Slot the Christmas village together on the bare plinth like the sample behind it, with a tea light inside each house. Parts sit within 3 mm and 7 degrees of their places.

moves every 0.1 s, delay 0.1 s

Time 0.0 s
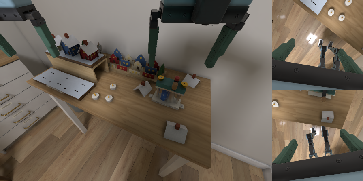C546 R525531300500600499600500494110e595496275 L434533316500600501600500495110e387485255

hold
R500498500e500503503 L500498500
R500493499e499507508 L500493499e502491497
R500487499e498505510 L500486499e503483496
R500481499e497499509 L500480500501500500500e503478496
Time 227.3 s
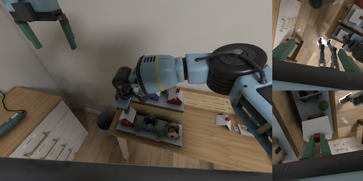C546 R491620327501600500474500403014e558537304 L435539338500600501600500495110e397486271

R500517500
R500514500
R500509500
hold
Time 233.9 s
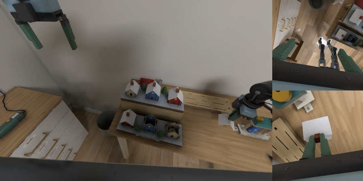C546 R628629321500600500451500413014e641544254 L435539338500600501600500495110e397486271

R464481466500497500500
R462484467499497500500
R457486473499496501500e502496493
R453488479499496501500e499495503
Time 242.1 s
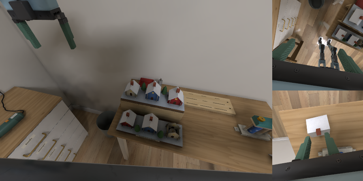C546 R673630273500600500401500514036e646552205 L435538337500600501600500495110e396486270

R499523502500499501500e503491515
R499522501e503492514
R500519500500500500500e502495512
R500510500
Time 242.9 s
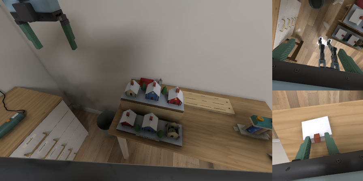C546 R673642275499600500401499514036e647549214 L435539338500600501600500495110e397486271

hold
hold
hold
hold
R500500500500500500495
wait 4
R499490501500498500500
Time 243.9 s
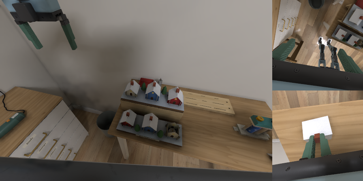C546 R673642275499600500401499514014e647549214 L435539338500600501600500495110e397486271

R496480501500496500500
R486470504500492500500
R475466507500487500500
R464468511500484500500
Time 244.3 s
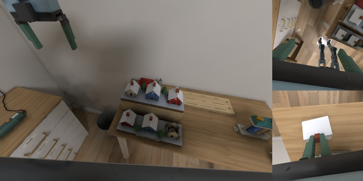C546 R670634276499600500400499507014e646549209 L435539338500600501600500495110e396486271

R456476513500483500500
R451483514499483500500
R449487515499483500500e502500509
R448491515500483501500e502501513
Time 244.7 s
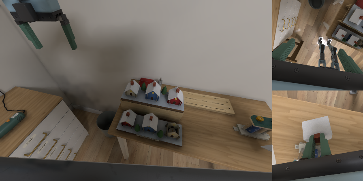C546 R652623281500600500402500482014e646548207 L435539338500600501600500495110e397486271

R448494515500483501500
R448494516500483500500
R448495516500484500500
R447495516500483501500
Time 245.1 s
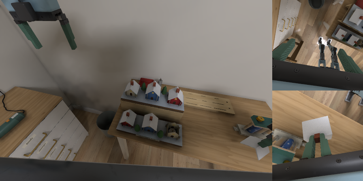C546 R630619287501600500409500458014e647547215 L435539338500600501600500495110e397486271

R447494515500483501500
R448494515500483501500
R448494515500483500500e495491544
R448495515500483500500e491489548
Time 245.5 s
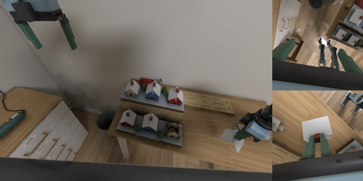C546 R607616294500600500423500436014e647545231 L435539338500600501600500495110e397486271

R447494516501483501500
R447495515500484501500
R448494515500484500500
R448495515500483500500e474491551
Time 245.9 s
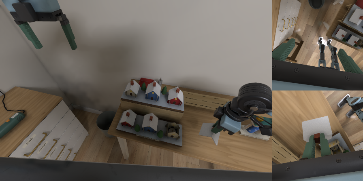C546 R585614301500600500442500419014e641541252 L435539338500600501600500495110e397486271

R448497515500483501500e470492548
R450499515500484501500e468495544
R453501513500485501500
R465506509500489500500
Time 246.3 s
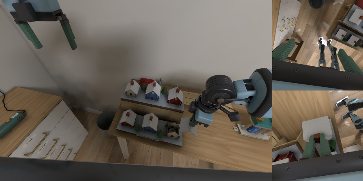C546 R562613308500600500464500407014e628538274 L435539338500600501600500495110e397486271

R478508506501494500500
R490506503
hold
hold
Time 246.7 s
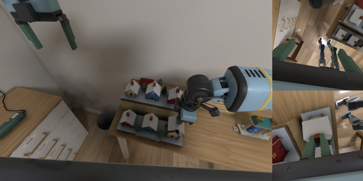C546 R551615311500600500474500403014e620540283 L435539338500600501600500495110e397486271

hold
R500506500
R500513500
R501516500499500500500
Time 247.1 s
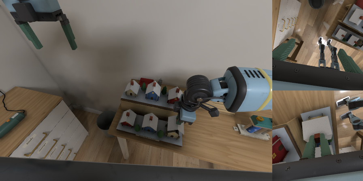C546 R551616311500600501474500403014e620540283 L435539338500600501600500495110e397486271

R501516500
R500517500
R500516500
R500515500
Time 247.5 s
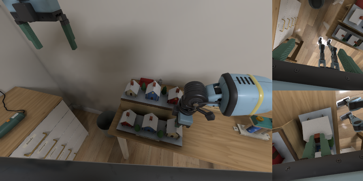C546 R551624311500600499474499403014e619544284 L435539338500600501600500495110e397486271

R500512500e497503503
R500507500
R500502500
hold
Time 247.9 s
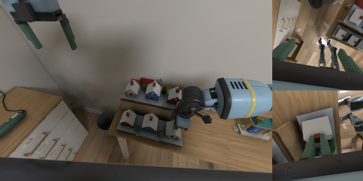C546 R551628310500600500474500403014e618546285 L435539338500600501600500495110e397486271

hold
R500501500500500500517
hold
hold
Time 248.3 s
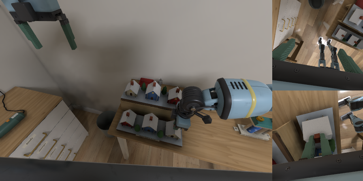C546 R551629310500600500474500403023e618546285 L435539338500600501600500495110e397486271

hold
R500498500
R500490500
R500480500
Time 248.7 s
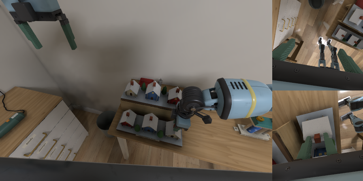C546 R551628310500600500474500403031e618546285 L435539338500600501600500495110e397486271

R500466499
R499456496500500500540
R498453492500500500540
R497457487499500500540e503476494
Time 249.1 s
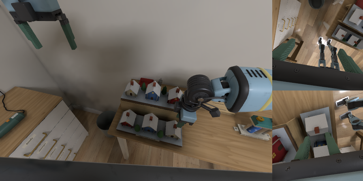C546 R551612309500600500474500403046e620539283 L435539338500600501600500495110e397486271

R496470485499500500527
R496485486
R498495491
hold
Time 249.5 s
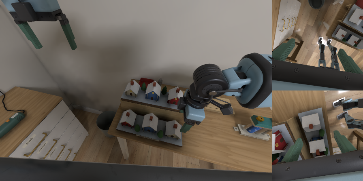C546 R550601303500600499474499403080e621532281 L435539338500600501600500495110e397486271

hold
hold
hold
hold
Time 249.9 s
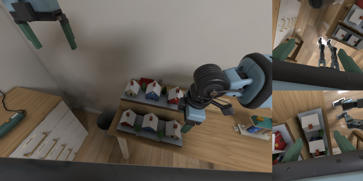C546 R550601303500600499474499403080e622532280 L435539338500600501600500495110e397486271

hold
hold
hold
hold
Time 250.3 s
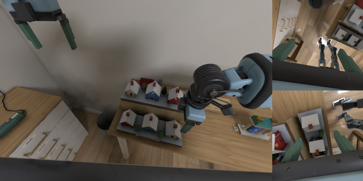C546 R550601303500600499474499403080e621532280 L435539338500600501600500495110e397486271

done
